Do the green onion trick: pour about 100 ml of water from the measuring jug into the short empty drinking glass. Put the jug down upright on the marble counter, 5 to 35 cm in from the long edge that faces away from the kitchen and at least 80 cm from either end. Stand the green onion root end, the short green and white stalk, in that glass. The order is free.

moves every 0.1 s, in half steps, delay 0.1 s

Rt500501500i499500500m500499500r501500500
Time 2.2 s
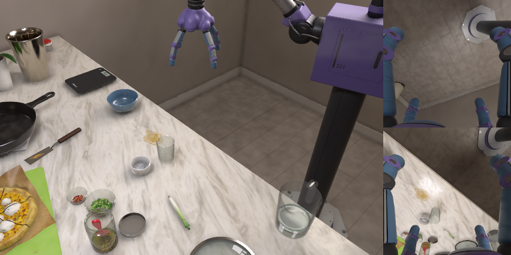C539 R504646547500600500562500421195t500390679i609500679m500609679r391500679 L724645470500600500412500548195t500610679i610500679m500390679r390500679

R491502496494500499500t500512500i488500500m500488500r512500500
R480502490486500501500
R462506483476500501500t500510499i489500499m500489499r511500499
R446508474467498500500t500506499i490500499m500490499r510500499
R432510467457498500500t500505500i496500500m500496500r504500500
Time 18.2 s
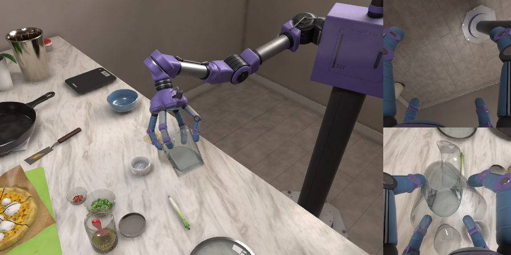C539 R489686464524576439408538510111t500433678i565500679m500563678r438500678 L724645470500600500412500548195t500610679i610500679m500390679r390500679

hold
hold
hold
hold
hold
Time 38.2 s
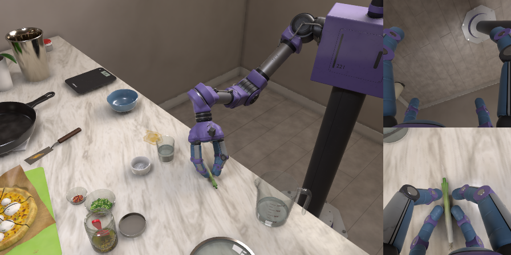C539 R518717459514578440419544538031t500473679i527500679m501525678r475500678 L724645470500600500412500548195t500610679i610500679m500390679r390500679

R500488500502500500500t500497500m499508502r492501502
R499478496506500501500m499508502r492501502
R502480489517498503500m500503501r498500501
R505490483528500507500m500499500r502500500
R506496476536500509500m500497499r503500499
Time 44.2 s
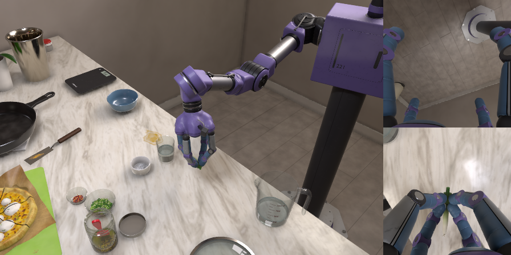C539 R505694451511593466412525541008t500486678i515503678m501513677r486497677 L724645470500600500412500548195t500610679i610500679m500390679r390500679

R452444528456502484500
R463444538454504485500
R469446549456506484500
R473446560456506484500
R476444564458506486500
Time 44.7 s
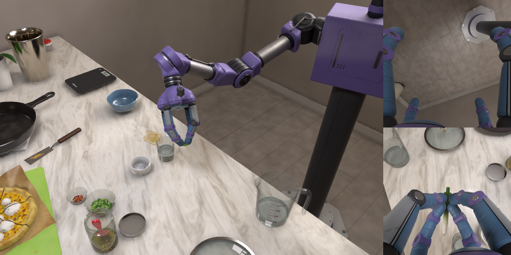C539 R495678459521571432419551529008t500486678i515503678m501513677r486497677 L724645470500600500412499548195t500610679i610500679m500390679r390500679

R465452558466506492500
R452466546471506498500
R448484535476504501500
R451496528480504502500
R461504520482504503500
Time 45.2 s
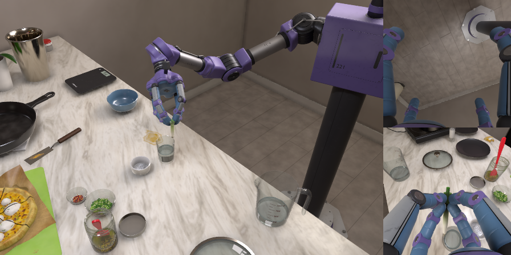C539 R483668471519549415422561517008t500486678i515503678m501513677r486497677 L724645470500600500412500548195t500610679i610500679m500390679r390500679

R471506516486502503500
R484506509492502502500
hold
hold
hold
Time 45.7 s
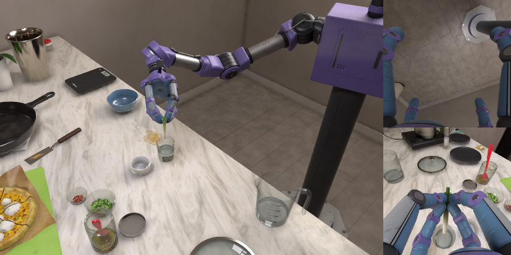C539 R478669474517542411422561514008t500486678i515503678m501513677r486497677 L724645470500600500412500548195t500610679i610500679m500390679r390500679

hold
R500516500
R500532500
R499548504
R500558508
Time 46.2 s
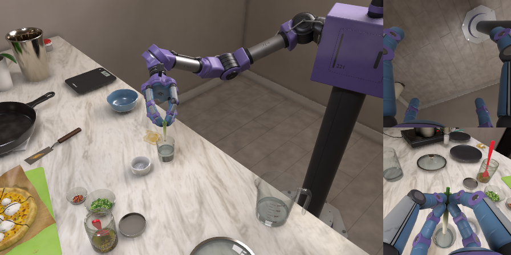C539 R478673474517542411422561514008t500486678i515503678m501513677r486497677 L724645470500600500412500548195t500610679i610500679m500390679r390500679

R498564511
R498560511
R498548509
R500536508
R499528506
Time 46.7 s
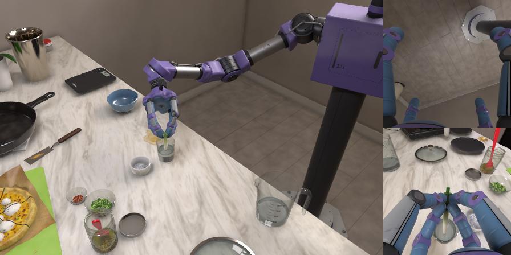C539 R478688476517542411422561514008t500486678i515503678m501513677r486497677 L724645470500600500412500548195t500610679i610500679m500390679r390500679

R499522504
R498514502
hold
hold
hold
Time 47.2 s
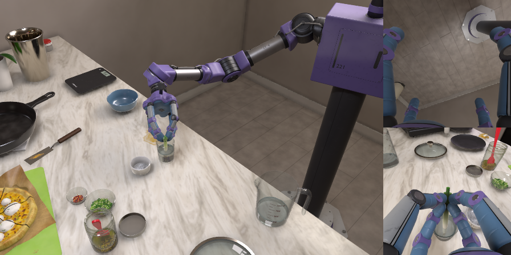C539 R477692477517542411422561514008t500486678i515503678m501513677r486497677 L724645470500600500412500548195t500610679i610500679m500390679r390500679

Rt500504497i492497495m499494496r506503496
R500498500t500498499i499497498m499501499r499503499
R500496500t500491501i508497500m499509501r491503501
R500496500t500489502i510497501m499512502r489503502
R500496500t500490502i511498502m499511503r489502503
